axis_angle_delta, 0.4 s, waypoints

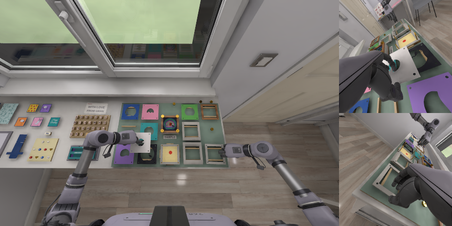R 234 -354 51, 0 0 -100, 0 100 0, 25, tips 15 27 125, 22 67 125, 5 66 125, -11 40 66, -27 38 60. L 302 224 78, -2 0 -100, -20 98 1, 19, tips 15 -22 108, 23 -69 109, 5 -44 66, -12 -41 59, -27 -38 54. Base. Head 0 69. Camera 216 0 814, 36 0 -93, 0 -100 0

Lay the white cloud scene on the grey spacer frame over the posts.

right position: 0.0 0.0 0.0; gripper: 2.5; thumb: 0.0 0.0 0.0; index: 0.0 0.0 0.0; middle: 0.0 0.0 0.0; ring: 0.0 0.0 0.0; little: 0.0 0.0 0.0
left position: -6.3 -15.3 -0.1; rotation: -0.41 0.88 0.23 2.2; gripper: 0.4; thumb: 0.1 -0.3 -0.1; index: 0.0 0.3 -0.1; middle: 0.0 0.0 0.0; ring: 0.0 0.0 0.0; little: 0.0 0.0 0.0
base: 0.0 0.0 0.0
head: -0.1 0.0
